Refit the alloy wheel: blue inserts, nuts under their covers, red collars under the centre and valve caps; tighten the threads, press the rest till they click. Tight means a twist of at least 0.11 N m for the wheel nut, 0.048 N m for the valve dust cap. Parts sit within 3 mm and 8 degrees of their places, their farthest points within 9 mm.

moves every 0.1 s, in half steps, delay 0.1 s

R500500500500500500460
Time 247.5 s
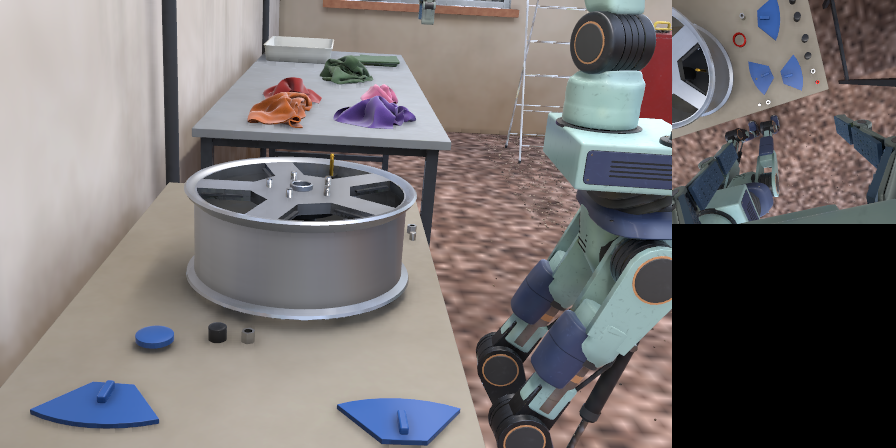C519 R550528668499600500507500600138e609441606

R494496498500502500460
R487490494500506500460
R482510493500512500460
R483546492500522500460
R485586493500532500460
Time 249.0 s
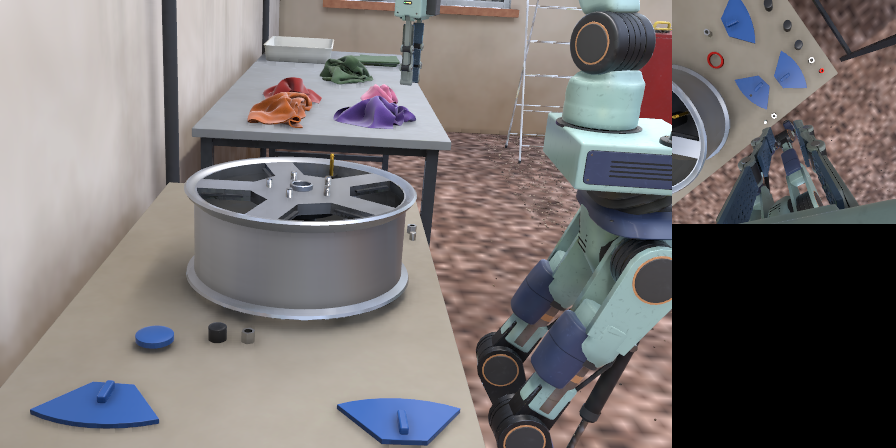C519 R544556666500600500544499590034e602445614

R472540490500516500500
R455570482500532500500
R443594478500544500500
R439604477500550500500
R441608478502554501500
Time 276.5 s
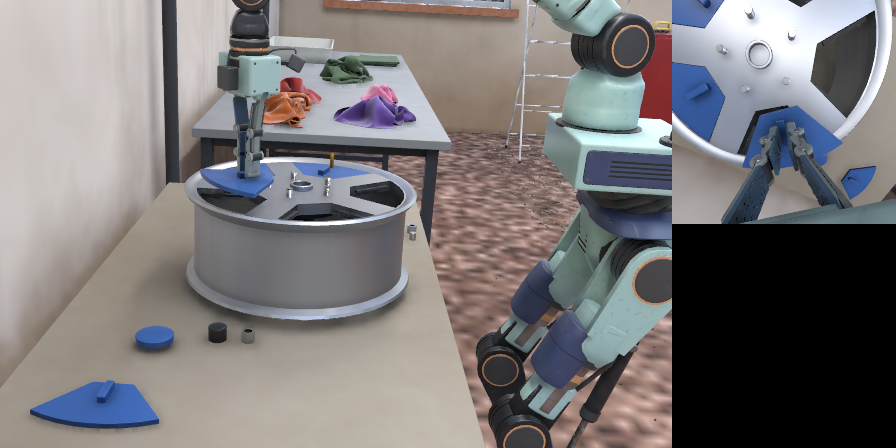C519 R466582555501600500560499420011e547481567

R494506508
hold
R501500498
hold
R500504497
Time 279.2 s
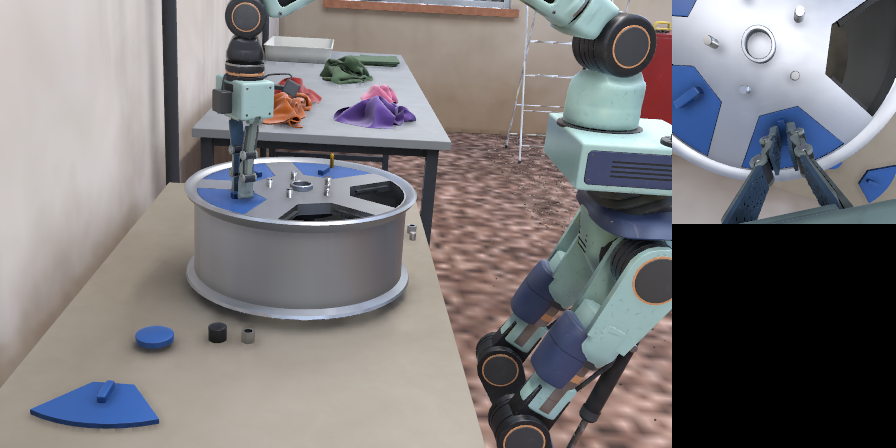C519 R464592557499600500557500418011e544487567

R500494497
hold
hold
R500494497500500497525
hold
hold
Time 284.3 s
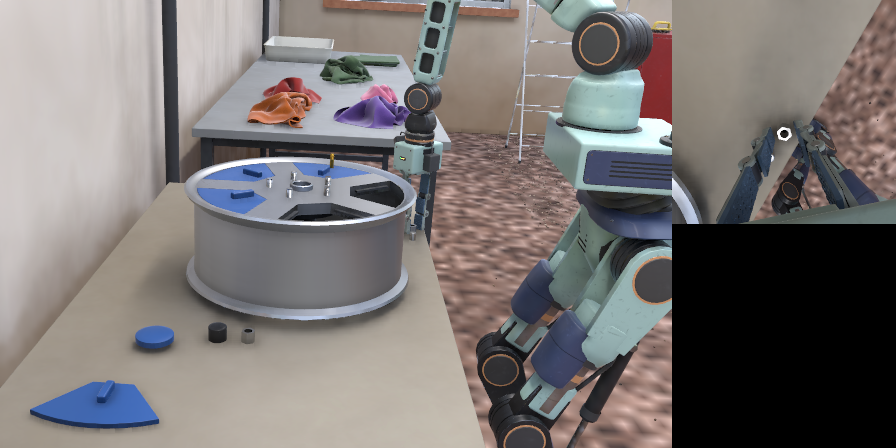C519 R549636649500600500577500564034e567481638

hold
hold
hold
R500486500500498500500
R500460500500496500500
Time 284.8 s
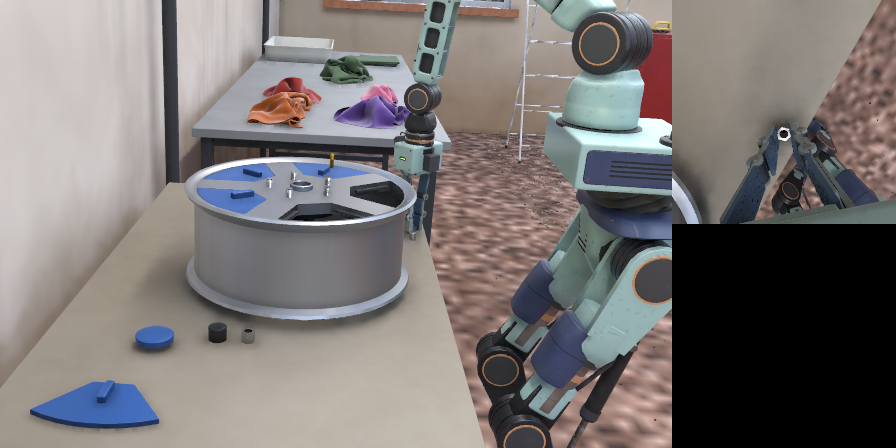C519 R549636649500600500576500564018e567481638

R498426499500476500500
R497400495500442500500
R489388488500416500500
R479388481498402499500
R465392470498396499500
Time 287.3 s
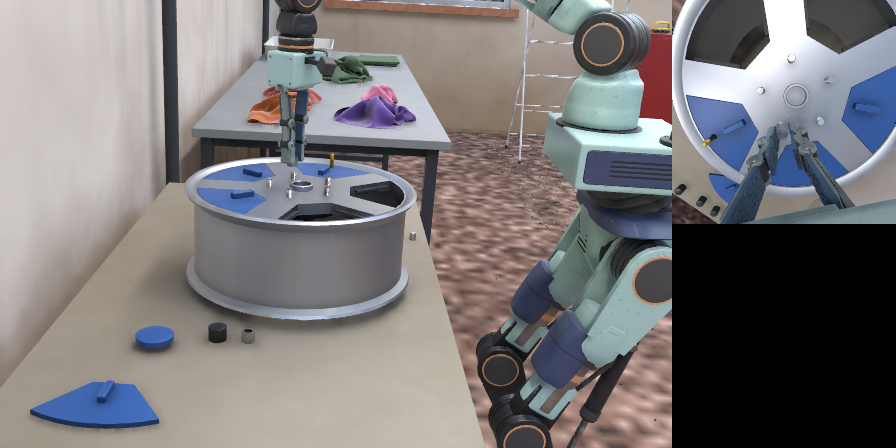C519 R484583588500600500448500414018e556482626

R503504505
R507508511
R505510509
R502512504
R501514498
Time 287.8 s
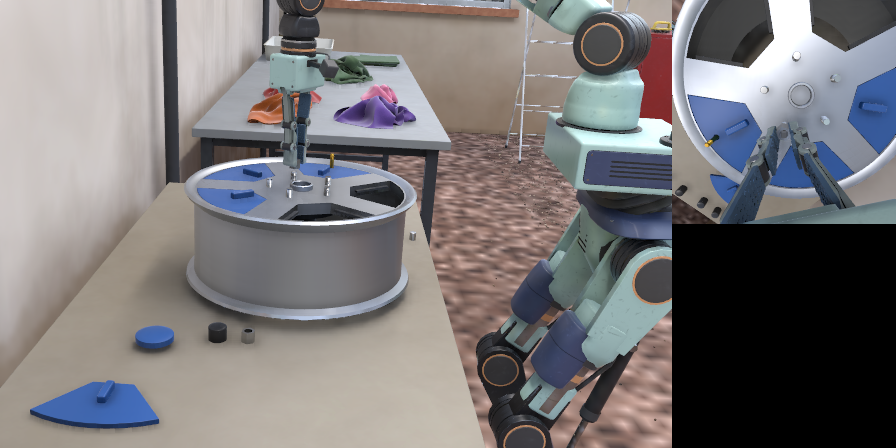C519 R485585589500600500448500415018e557482627

R500514497
R500512500
R500516500
R500522500
R500528500
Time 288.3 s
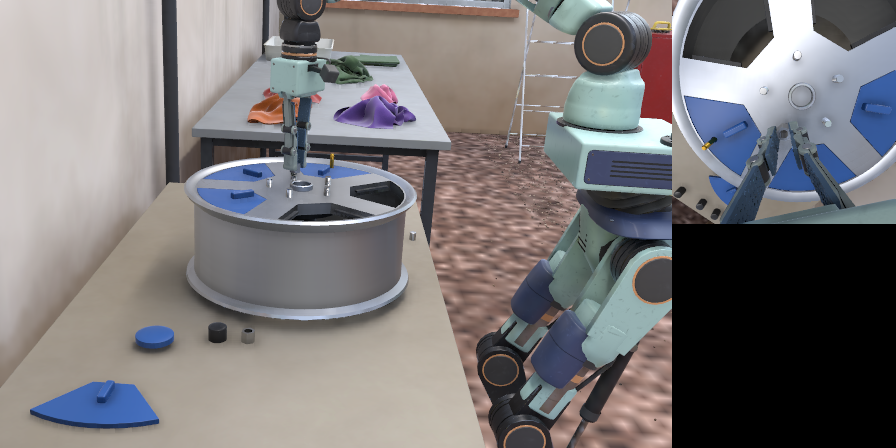C519 R485586589500600500448500415018e556483627

hold
hold
hold
hold
R497512500
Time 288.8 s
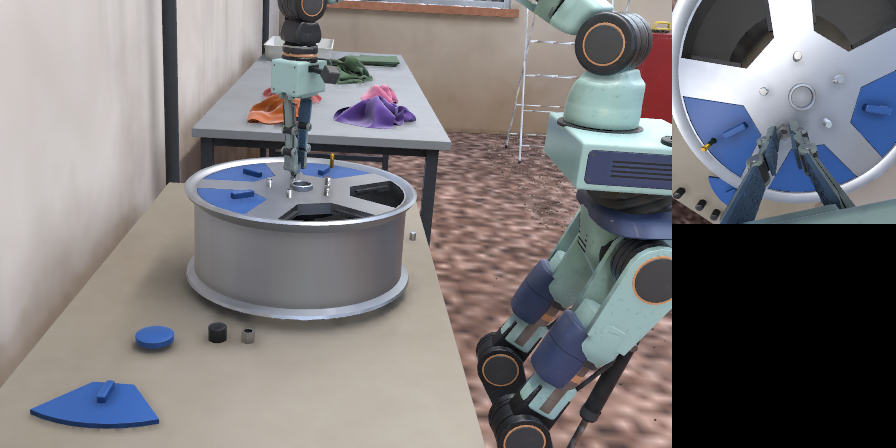C519 R485587589499600500448499415018e556483627

R497498500
R497486500
R500474500
R500480500
hold
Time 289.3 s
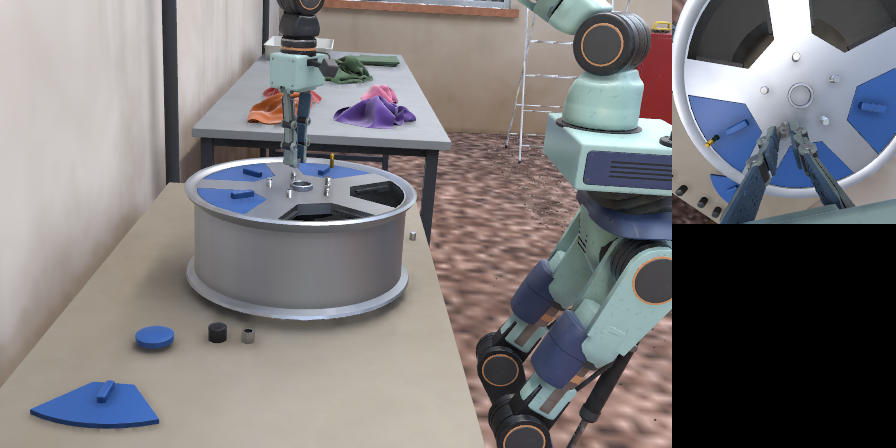C519 R485584589500600500448500415018e557482627

hold
hold
R499506502
R498514503
R497518500
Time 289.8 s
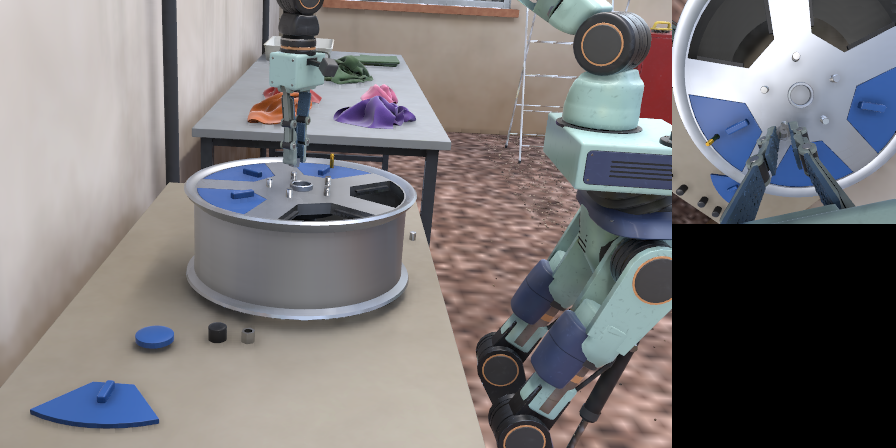C519 R484584589500600500448500415018e557482627

R498516499
R500514500
R502514501
R502520501
R500526500
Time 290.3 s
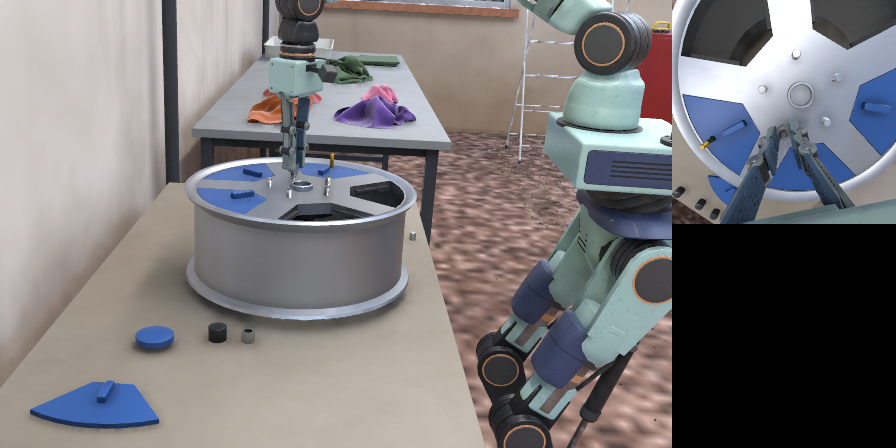C519 R484586589500600500448500415018e556483627

R497516500
hold
hold
R499506502500524500500
R499506502502550501500e501494493
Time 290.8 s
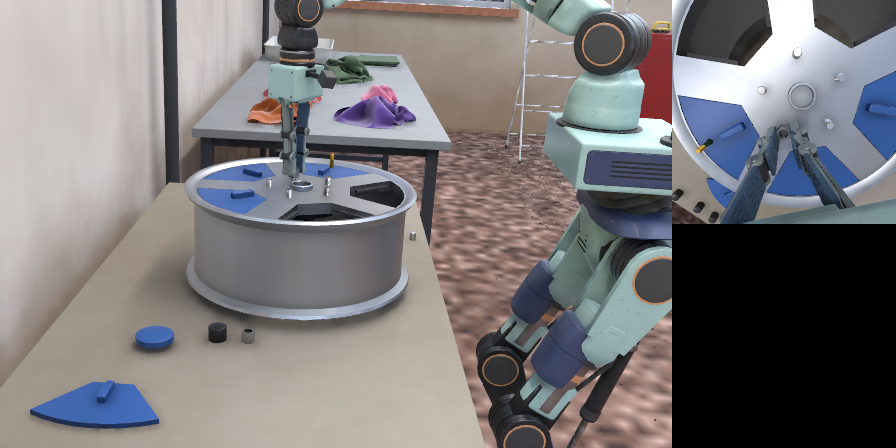C519 R484589589500600500448500415018e555484627

R499506502502580501500
R500506503500606500500
R500506503500620500500
R500506503500620500500
R500506503502622501500e499476469
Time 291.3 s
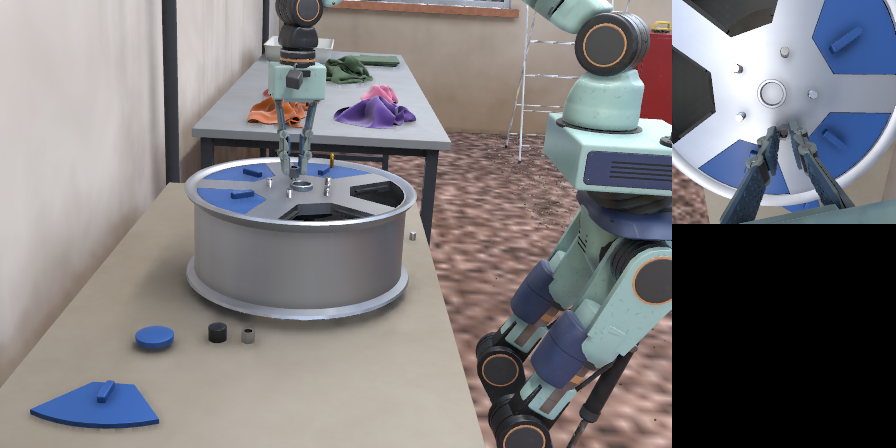C519 R484589589500600499401500487018e555480622

R503506502503620500500
R503506502501620498500
R503506502501620498500
R503506502501620498500
R503506502501622498500
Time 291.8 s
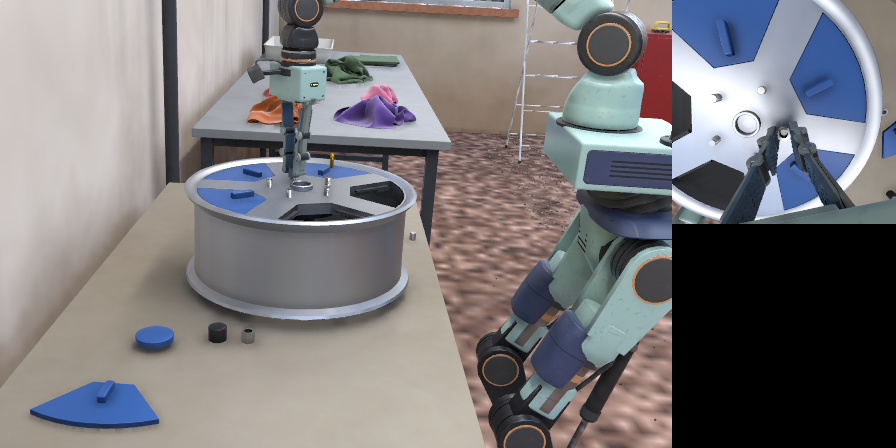C519 R484589589499600499445500584018e556473613

R503506502501620498500e497488465
R503506502501622498500
R503506502501620498500
R503506502501620498500
R503506502501620498500
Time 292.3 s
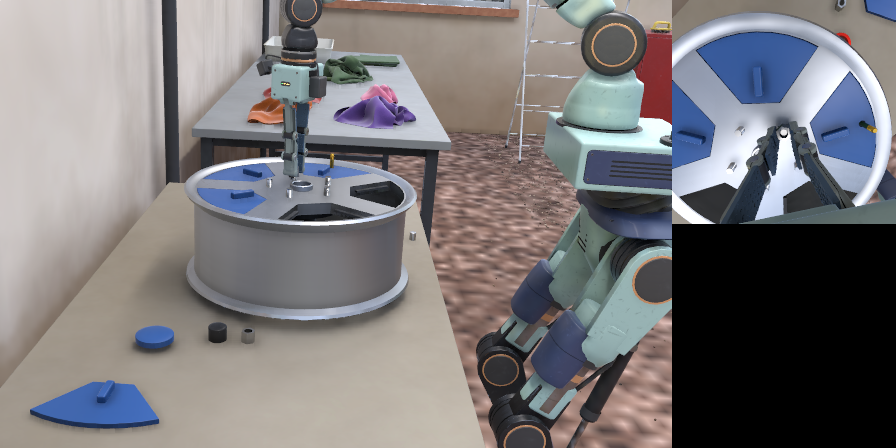C519 R484589589499600499551501586018e556469602

R503506502501620498500e497496465
R503506502501620498500
R502506504501620498500
R502504504501620498500
R502504504500620500500
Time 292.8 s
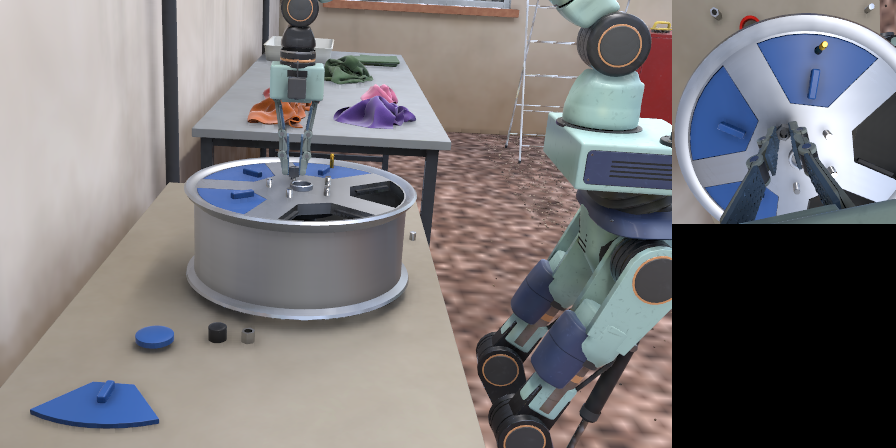C519 R484589588500600500600500493018e555468592

R502504504502620501500
R501504506503616500500e496504466
R501504506501596498500
R501504506500568500500
R501504506502536501500
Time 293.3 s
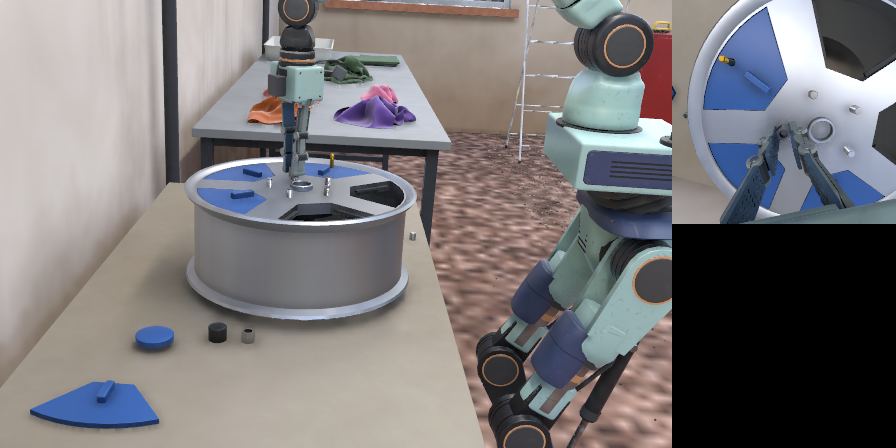C519 R484589588500600499549499413018e555468583

hold
hold
R501504506501478498512
R502504504501450498500
R502504504500420500500
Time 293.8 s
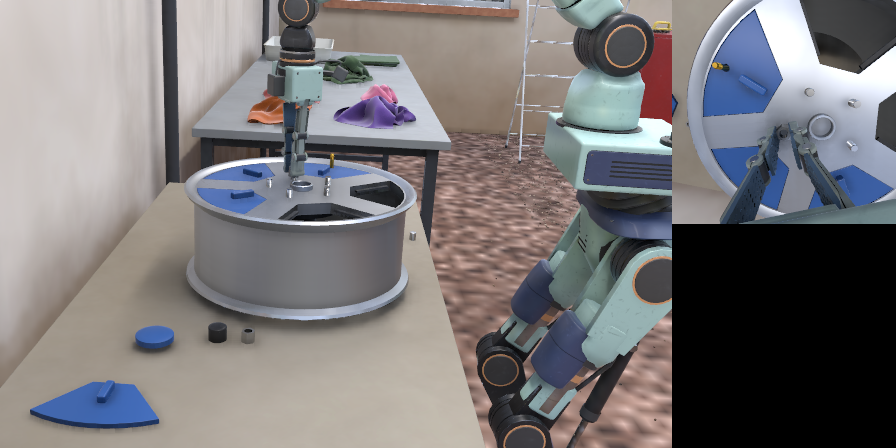C519 R484589588500600500551500414018e555468582

R503504505498396499500
R502502504498384499500
R501500498500382500500
R501498498500382500500e503502541
R500500500498384499500
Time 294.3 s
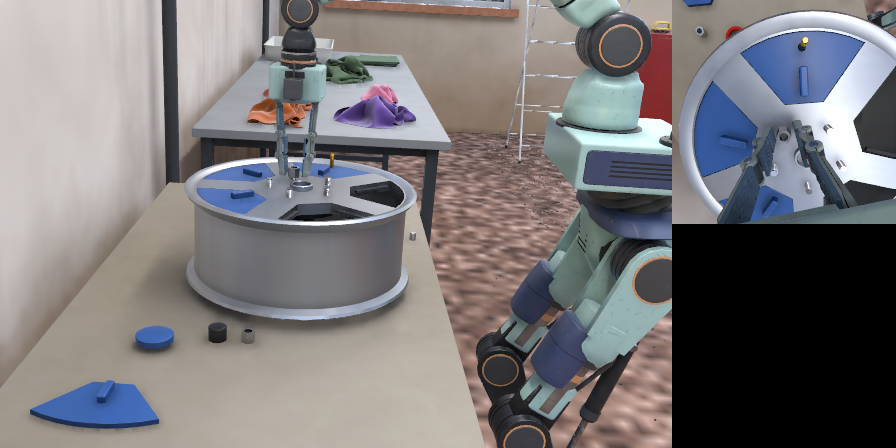C519 R485589589500600500600500495030e555467590

R499500502498384499500
R500500500500384500500
R501498498500384500500
R500500500498384499500e499510543
R500500500498386499500
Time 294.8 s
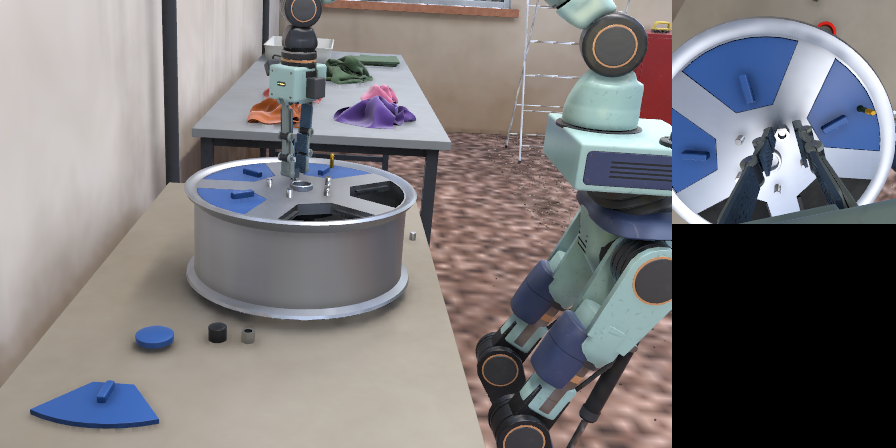C519 R485589589500600500549500587030e556469600

R500500500500386500500
R500500497500382500500
R498500499500384500500
R499502502500384500500e500520541
R500500500500384500500
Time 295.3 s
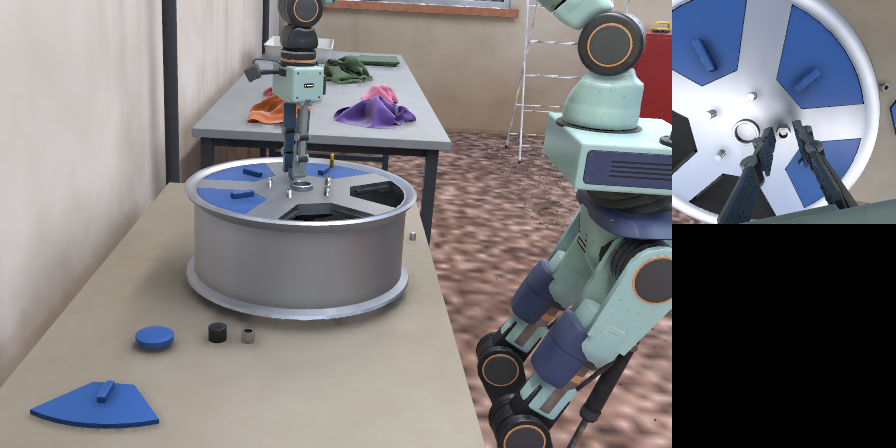C519 R484589589500600500446500584030e556472610

R500500500500384500500
R500500497500384500500
R500502500500384500500
R500500500501384498500e499528537
R498500499500384500500
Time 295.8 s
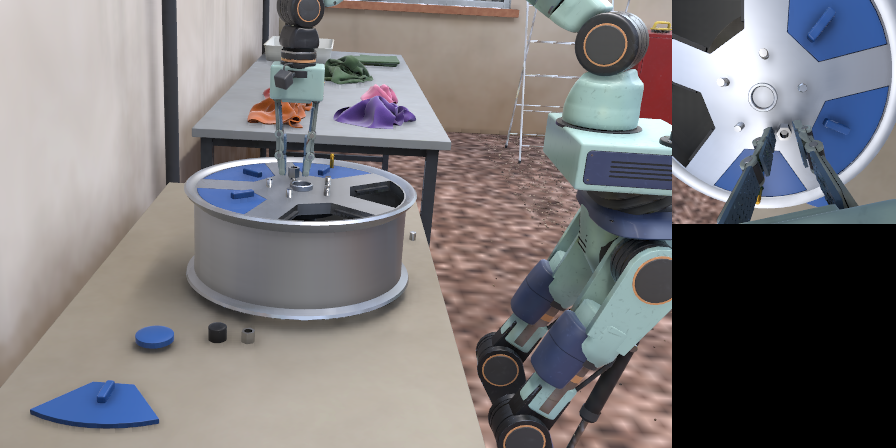C519 R484589589500600500400500491030e556477619

R498500499500388500500
R500500500500408500500
R500500500500436500500
R500502500500466500500
hold
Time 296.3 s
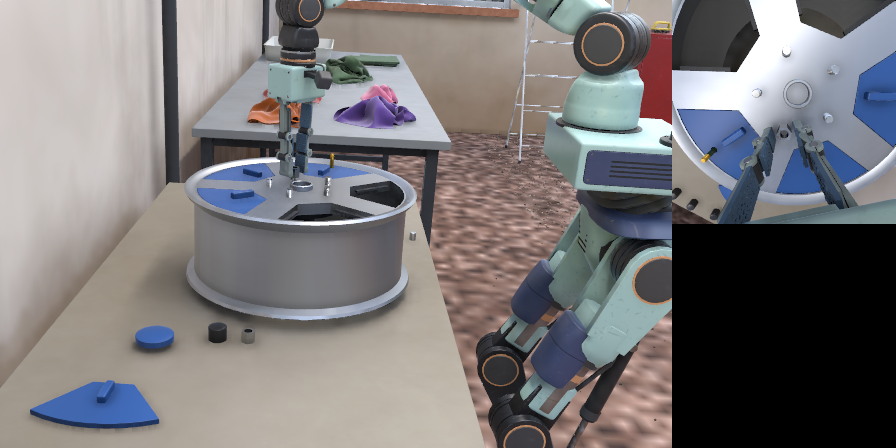C519 R484589589500600500439500420030e555483626

hold
hold
R500498500500524500470
R500500500500550500500
R501500498500580500500e500486484
